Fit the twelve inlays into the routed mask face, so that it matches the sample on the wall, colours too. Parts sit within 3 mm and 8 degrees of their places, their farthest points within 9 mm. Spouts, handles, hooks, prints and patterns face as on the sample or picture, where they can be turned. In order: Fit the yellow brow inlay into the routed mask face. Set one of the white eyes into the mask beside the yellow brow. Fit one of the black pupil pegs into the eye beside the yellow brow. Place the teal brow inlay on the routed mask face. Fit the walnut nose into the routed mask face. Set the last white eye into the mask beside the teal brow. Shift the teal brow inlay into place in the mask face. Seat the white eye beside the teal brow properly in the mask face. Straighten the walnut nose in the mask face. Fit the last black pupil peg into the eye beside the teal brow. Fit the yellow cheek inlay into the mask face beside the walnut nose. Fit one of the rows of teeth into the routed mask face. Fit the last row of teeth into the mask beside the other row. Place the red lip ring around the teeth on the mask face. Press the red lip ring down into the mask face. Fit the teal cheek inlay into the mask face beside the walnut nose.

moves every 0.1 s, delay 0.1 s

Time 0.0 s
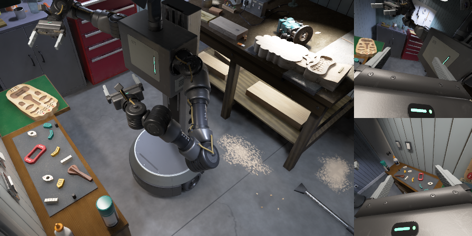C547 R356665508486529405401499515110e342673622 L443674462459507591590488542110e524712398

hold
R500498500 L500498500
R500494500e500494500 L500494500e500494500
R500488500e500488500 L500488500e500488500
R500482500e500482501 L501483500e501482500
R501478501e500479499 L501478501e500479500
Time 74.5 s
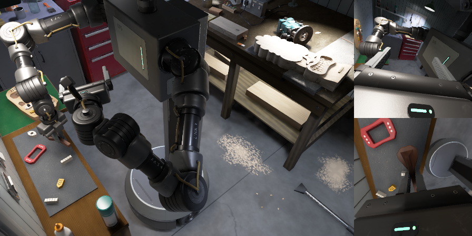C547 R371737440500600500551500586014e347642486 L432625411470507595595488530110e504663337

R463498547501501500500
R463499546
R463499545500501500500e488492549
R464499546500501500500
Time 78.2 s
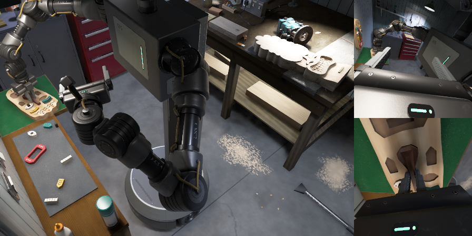C547 R308753518499600500556500583014e340644554 L432625411471507595595488530110e504663337

R499503500500500499500
R500505500
R501507499
R501508499
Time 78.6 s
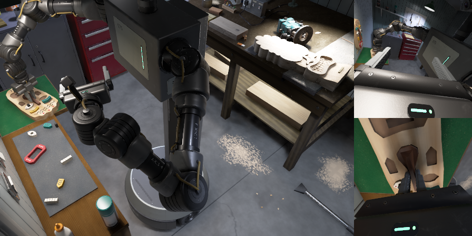C547 R308753518500600500556500583014e340645553 L433625411471507595595488530110e504663337

R500507500
hold
hold
hold
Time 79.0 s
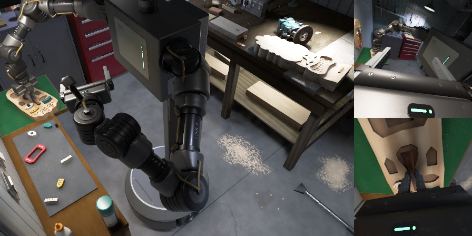C547 R308754518500600500556500583014e340645553 L433625411471507595595488530110e504663337

hold
R500503500500500500510
R500500500
hold
R500498499
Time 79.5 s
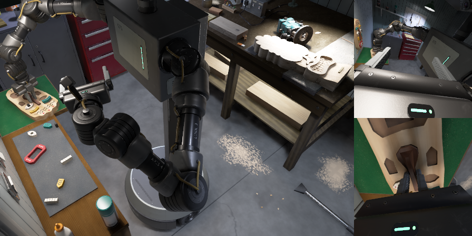C547 R308754518500600500556500583024e340645553 L432626411471507595595488530110e504663337

R501491499
R501484499
R501474496
R503468490501499501500
